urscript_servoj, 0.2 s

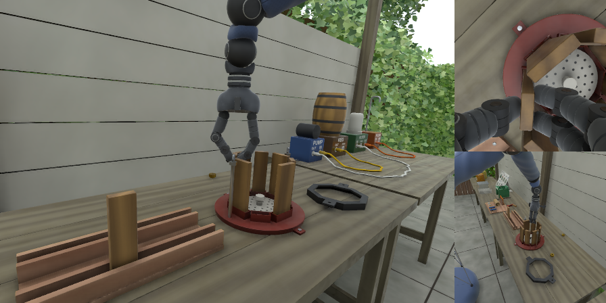R joints -16 122 -5 113 -58 20 -70, 562 -657 157, -2 -1 -100, -98 -19 2, 7, tips 0 -19 176, 15 11 178, -15 11 178. Torso joints 641. Base. Camera 409 -43 297, 27 -94 -20, -96 -29 6
servoj([-0.2803, 2.1320, -0.0858, 1.9674, -1.0160, 0.3432, -1.2174])
rq_move(243)
set_thumb([0.000, -0.019, 0.176])
set_index([0.015, 0.011, 0.178])
set_middle([-0.015, 0.011, 0.178])
set_torso([0.641])
set_base([0.000, 0.000, 0.0000])

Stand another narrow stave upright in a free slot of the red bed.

servoj([-0.2830, 2.1311, -0.0859, 1.9661, -1.0150, 0.3419, -1.2182])
rq_move(255)
set_thumb([0.000, -0.016, 0.175])
set_index([0.015, 0.008, 0.177])
set_middle([-0.015, 0.009, 0.177])
set_base([0.000, 0.000, -0.0001])
